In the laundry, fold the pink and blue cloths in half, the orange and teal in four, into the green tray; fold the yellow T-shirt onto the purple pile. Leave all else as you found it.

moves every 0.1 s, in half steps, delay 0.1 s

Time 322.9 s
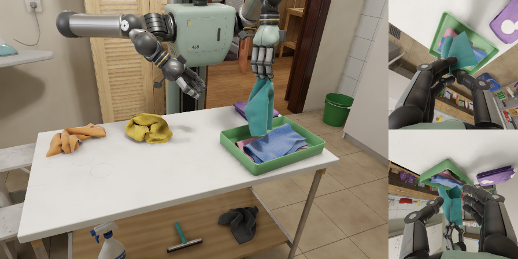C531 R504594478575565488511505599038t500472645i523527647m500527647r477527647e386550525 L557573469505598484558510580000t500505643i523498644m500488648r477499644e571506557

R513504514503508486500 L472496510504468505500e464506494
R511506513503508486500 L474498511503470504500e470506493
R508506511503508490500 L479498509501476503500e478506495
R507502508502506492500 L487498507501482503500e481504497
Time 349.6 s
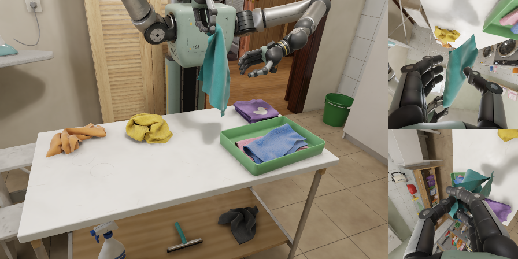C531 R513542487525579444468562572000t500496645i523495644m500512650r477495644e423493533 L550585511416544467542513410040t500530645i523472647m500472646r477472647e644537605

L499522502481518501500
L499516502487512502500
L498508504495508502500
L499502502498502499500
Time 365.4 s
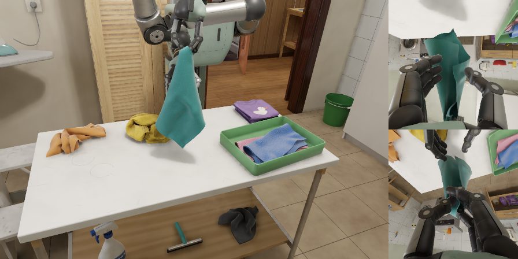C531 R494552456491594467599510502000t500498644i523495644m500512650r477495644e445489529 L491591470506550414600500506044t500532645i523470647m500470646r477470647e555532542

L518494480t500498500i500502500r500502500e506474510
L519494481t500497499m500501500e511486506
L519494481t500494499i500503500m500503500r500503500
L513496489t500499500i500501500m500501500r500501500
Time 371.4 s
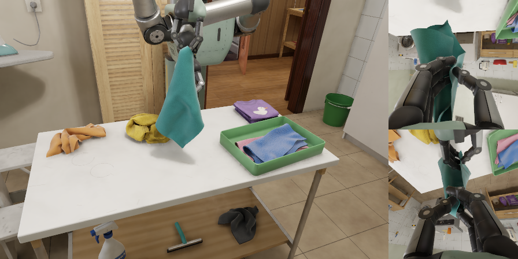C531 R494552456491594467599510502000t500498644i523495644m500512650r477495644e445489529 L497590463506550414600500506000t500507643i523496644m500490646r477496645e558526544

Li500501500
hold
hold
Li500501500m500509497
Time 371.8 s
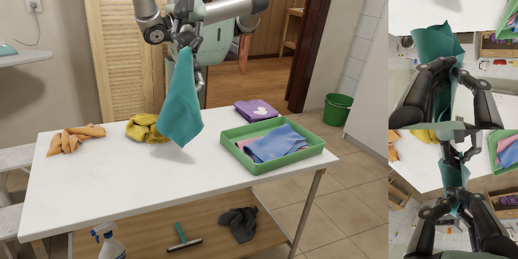C531 R494552456491594467599510502000t500498644i523495644m500512650r477495644e445489529 L497590463506550414600500506000t500506642i523498644m500489647r477497644e558526544

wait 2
Lr500501500
Lt500493497
hold
Lt500493497
hold
Lt500493497i500501500
Lr500501500
Lm500510496
Lt500493497m500511496
hold
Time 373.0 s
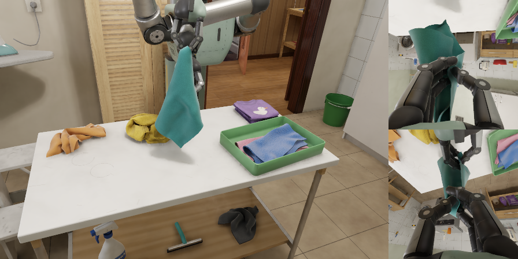C531 R494552456491594467599510502000t500498644i523495644m500512650r477495644e445489529 L497590463506550414600500506000t500504643i523499644m500488648r477498644e558526544

hold
hold
Li500501500
Lt500493497
hold
Lr500501500
Lt500492496m500512496
hold
Lr500501499
hold
Lr500501499
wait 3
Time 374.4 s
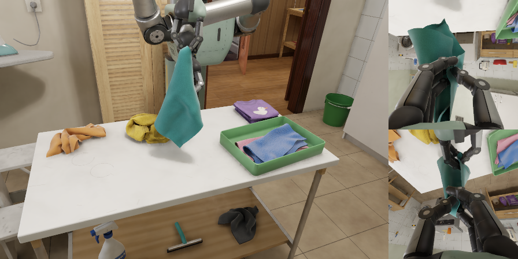C531 R494552456491594467599510502000t500498644i523495644m500512650r477495644e445489529 L497590463506550414600500506000t500504643i523500644m500488648r477499644e558526544

L503498504
R501496507502496501500 L505496507501502498500
R499492511501490503500 L510494515505506496500
R499488515500484504500 L515490522507508495500
R499486518500478504500 L518488526508510493500
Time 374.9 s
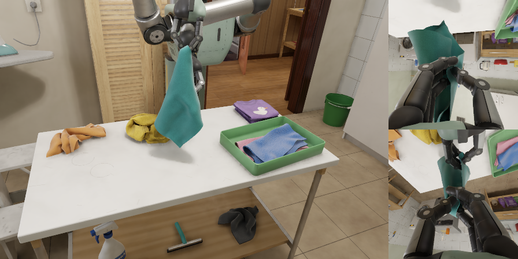C531 R493552457491594467599511505000t500498644i523495644m500512650r477495644e444489529 L498589464505552414600498504000t500504643i523500644m500488648r477499644e560526544

R499488520500476504500 L520488527509512491500
R497488519502476505500 L522488527512514491500
R498488517502478505500 L521488525512512491500
R498490517502478505500 L521488525511512492500
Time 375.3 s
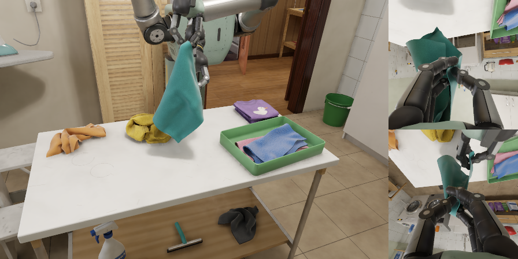C531 R493549460493594466597514520000t500498644i523495644m500512650r477495644e441488532 L501588469501556417600492496000t500504643i523500644m500488648r477499644e568522546

R498490517502476505500 L523488526511512492500
R497490519500476504500 L523486526509512491500
R499492518500478504500 L520488527510512490500e529484513
R498492517502478505500 L523488526512514491500e528484515
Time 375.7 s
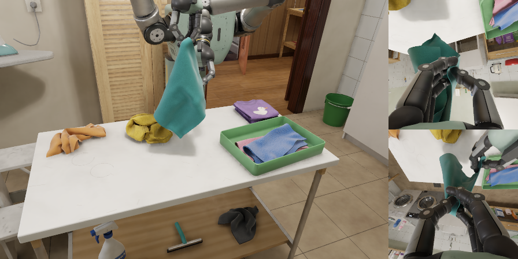C531 R492548463496594466591518537000t500498644i523495644m500512650r477495644e437487534 L506585474498563422598486486000t500504643i523500644m500488648r477499644e576519549

R498492517502476505500 L523486524511512492500e531488514
R500494516500476504500 L522488523509512491500e524480519
R499494515500478504500 L520486522509512491500e518468526
R498496517502478505500 L521486525511512492500e522474523
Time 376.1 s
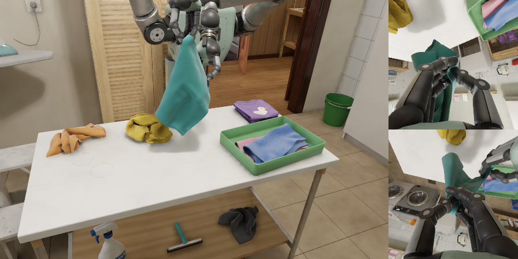C531 R492546467499594466581521555000t500498644i523495644m500512650r477496644e434487537 L511583479495570429595480474000t500504643i523500644m500489648r477499644e582515553

R498498517502476505500 L523486524512512491500
R501500514502476505500e493498510 L523486521510512490500
R501500514500478504500 L521484520509512491500
R500500516500478504500 L523484521511512492500
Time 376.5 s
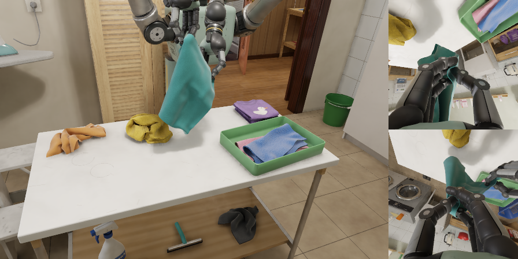C531 R491546469501594467569523569000t500498644i523495644m500512650r477496644e432486539 L515581484494576435590476464000t500504643i523500644m500488648r477499644e586510557

R500502516502476505500 L521486520511512492500
R501502514502476505500 L520486518509514491500
R504502514502478505500e492508494 L520486518509514491500
R504504514500478504500e491512484 L520484518511512492500
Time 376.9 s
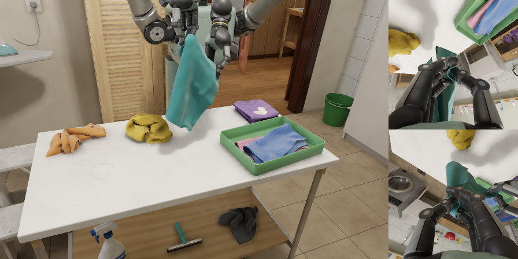C531 R491547472503595468555526580000t500498644i523495644m500512650r477495644e429486540 L520578488493581442584473453000t500504643i523500644m500488648r477499644e591509560

R504506514500476504500e489510487 L521484516512512491500e502478522
R504506514502476505500 L521486516510512490500e497468528
R504508514502478505500 L518486517509512491500e499478522
R506508514502476505500 L520486518509512491500
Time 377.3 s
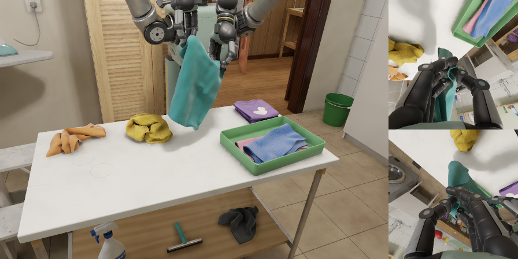C531 R492549474505595469539527588000t500498644i523495644m500513650r477495644e427488538 L524575491494586449578472444000t500504643i523500644m500488648r477500644e592504565

R507510513500476504500 L519486515511512492500
R508510511500478504500 L518486512511512492500
R508510511502478505500 L518488512510512490500
R507510513502476505500e497508485 L520488513510512490500
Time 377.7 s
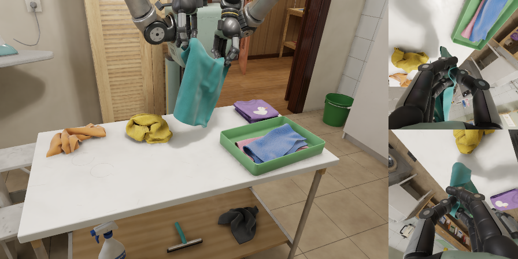C531 R493551476507595470521528594000t500498644i523495644m500513650r477495644e426489538 L529572494496590457570472434000t500504643i523500644m500488648r477500644e592502568

R507510513500476504500e493514478 L518488512509512491500e492482514
R508512511500476504500e496512482 L518488512509512491500e486474522
R509512512502478505500 L518488512509512491500e484480517
R509512512502478505500 L518488512509512491500
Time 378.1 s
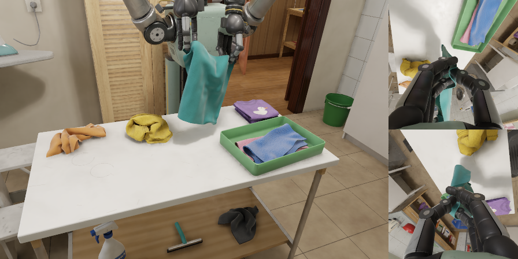C531 R495554478508596472502528596000t500498644i523495644m500513650r477495644e424491535 L533570496499593464561472426000t500504642i523500644m500488648r477500644e590497571

R512514511500476504500 L517488511511512492500
R510514510500476504500 L518490509511512492500
R510514510502478505500 L516490509510512490500e475482512
R512514511503478504500e504508484 L515488510510512490500e468476517
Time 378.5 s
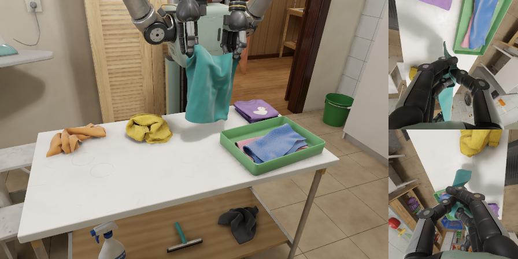C531 R497557480509596474486527595000t500498644i523495644m500513650r477495644e424492534 L536568498501596471554475419000t500503642i523500644m500488648r477500644e588495573

R511514513501476503500e502514476 L515488510509512491500e472482514
R509514512500478504500e504512480 L516490509509512491500
R510512510500482504500 L512492507508510493500
R508508506501486503500 L509494505505508496500
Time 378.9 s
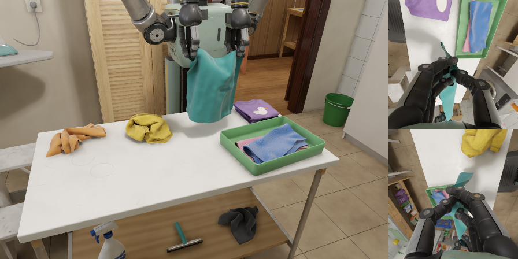C531 R499560482510597477469525592000t500498644i523495644m500513650r477495644e425494530 L540566500506597478544478413000t500503642i523500644m500488648r477500644e582491576

R506502506 L506496506
R503498504
hold
hold
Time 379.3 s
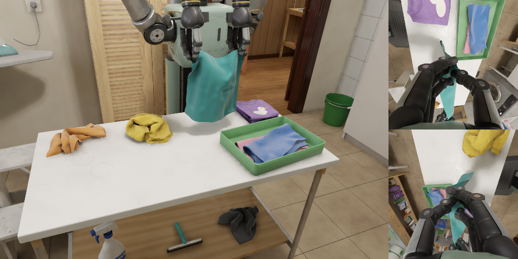C531 R500562483510597478461524589000t500498644i523495644m500512650r477495644e425494530 L541565500508598481539479410000t500503642i523500644m500488648r477500644e580490577

hold
hold
hold
hold
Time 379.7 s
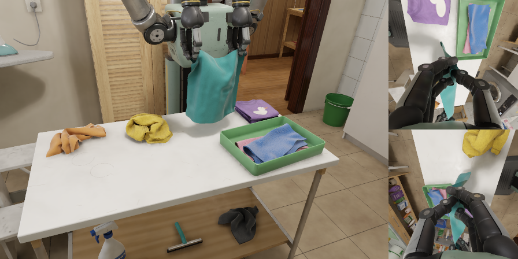C531 R500562483510597478461524589000t500498644i523495644m500512650r477495644e425494530 L541565500508598481539479410000t500503642i523500644m500488648r477500644e580490577

hold
hold
hold
hold
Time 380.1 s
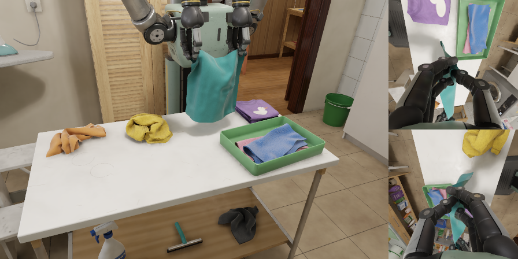C531 R500562483510597478461524589000t500498644i523495644m500512650r477495644e425494530 L541565500508598481539479410000t500503642i523500644m500488648r477500644e580490577

hold
hold
hold
hold
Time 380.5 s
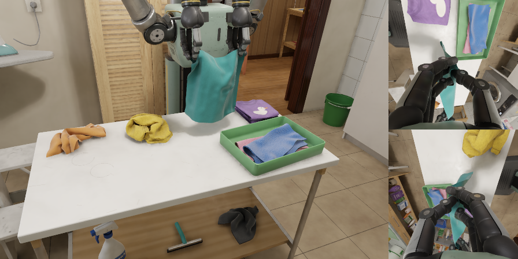C531 R500562483510597478461524589000t500498644i523495644m500512650r477495644e425494530 L541565500508598481539479410000t500503642i523500644m500488648r477500644e580490577

hold
hold
hold
R497504501501500503500 L507502504503500499500
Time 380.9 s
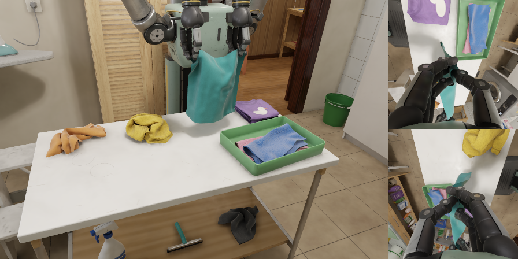C531 R500562483510597478461524589000t500498644i523495644m500512650r477495644e425494530 L541565500508598481539479410000t500503642i523500644m500488648r477500644e580490577

R493510496 L513506505
R492512494502500501500 L516508504502500501500
R492510494504500502500 L518506505504500502500
R492510494 L518506505
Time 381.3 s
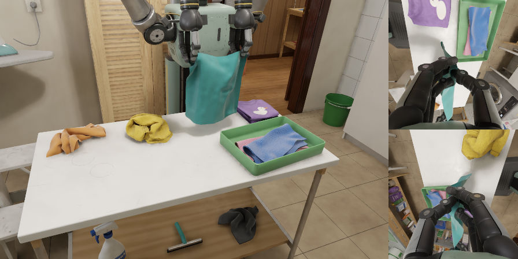C531 R499564481509597479461523589000t500498644i523495644m500512650r477495644e425495529 L544567501508598483539481410000t500503642i523500644m500488648r477500644e581491576

R491510495502500501500 L515506506502500501500
L509502505
R499500502
hold
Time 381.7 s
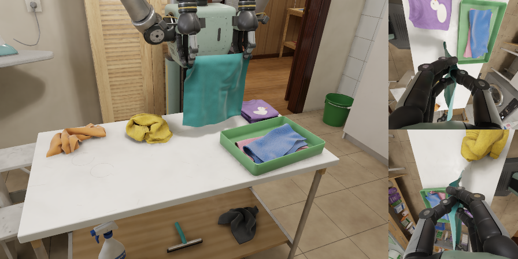C531 R497566480508598481461521590000t500498644i523495644m500512650r477495644e424496528 L546568501507599484539483410000t500503642i523500644m500488648r477500644e584491576

hold
hold
hold
hold
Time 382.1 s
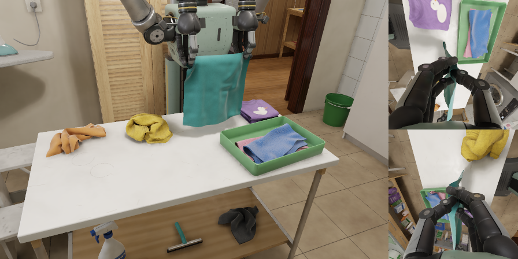C531 R497566480508598481461521590000t500498644i523495644m500512650r477495644e425496527 L546568501507598484539483410000t500503642i523500644m500488648r477500644e584491576

hold
hold
hold
hold
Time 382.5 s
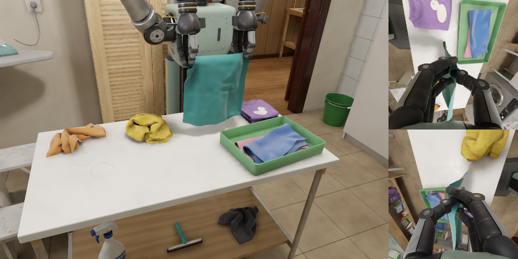C531 R497566480508598481461521590000t500498644i523495644m500512650r477495644e425496527 L546568501507598484539483410000t500503642i523500644m500488648r477500644e583491576

hold
hold
hold
hold
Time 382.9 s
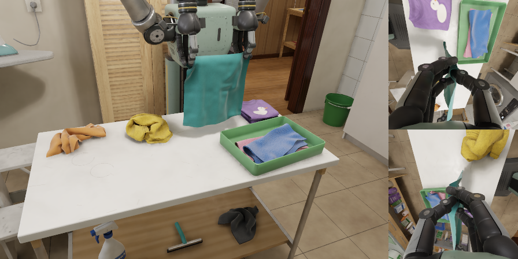C531 R497566480508598481461521590000t500498644i523495644m500512650r477495644e425496527 L546568501507598484539483410000t500503642i523500644m500488648r477500644e583491576

hold
hold
hold
hold
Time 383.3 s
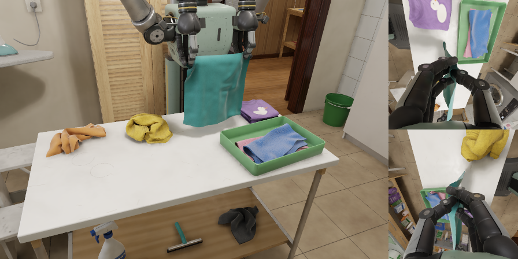C531 R497566480508598481461521590000t500498644i523495644m500512650r477495644e425496527 L546568501507598484539483410000t500503642i523500644m500488648r477500644e583491576

hold
hold
hold
hold
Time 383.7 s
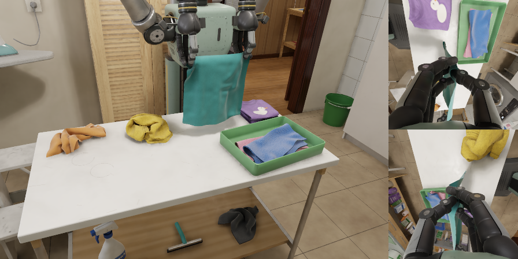C531 R497566480508598481461521590000t500498644i523495644m500512650r477495644e425496527 L546568501507598484539483410000t500503642i523500644m500488648r477500644e584491576

hold
hold
hold
hold
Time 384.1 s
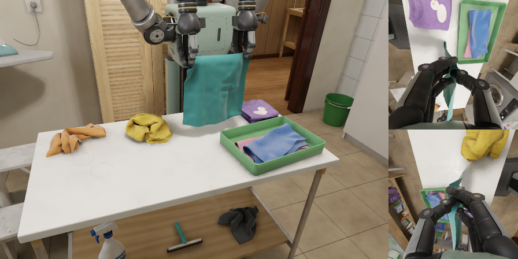C531 R497566480508598481461521590000t500498644i523495644m500512650r477495644e425496527 L546568501507598484539483410000t500503642i523500644m500488648r477500644e584491576

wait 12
R506502494 L506500494
R509508482 L509502482
R514520474 L514508474
R514528474 L514516474
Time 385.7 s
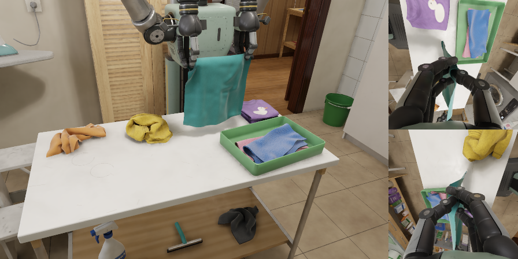C531 R498568477508598481461521590000t500498644i523495644m500512650r477495644e426496526 L547568498507599484539483410000t500503642i523500644m500488648r477500644e583492575

R509532484502500501500 L509524484502500501500
R504534497504500502500 L504530497504500502500
R499536506504500502500e508510486 L502534505504500502500
R496536512506500501500e505510487 L499538511505500503500
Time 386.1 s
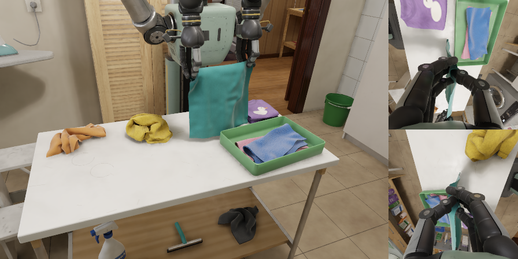C531 R500576474507598483461518590000t500498644i523495644m500512650r477495644e429499522 L549575495506599487540485409000t500503642i523500644m500488648r477500644e583495571

R493532521508500502500 L493532521505500503500
R488528530509500505500 L488528530505500503500
R486522538509500505500 L485524537505500503500
R484520542510500503500 L484522542505500503500
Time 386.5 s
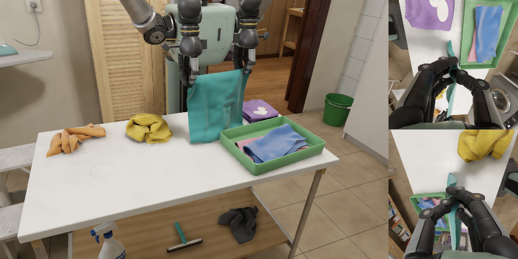C531 R498583478505599489460512591000t500498644i523495644m500512650r477495644e428501520 L547582500505599491540490409000t500503642i523500644m500488648r477500644e586498569

R484522542510500503500 L484522542505500503500
R486522538509500505500 L486522538505500503500
R486522535509498505500 L487522536505500503500
R486522535509500505500 L487524536e510506498
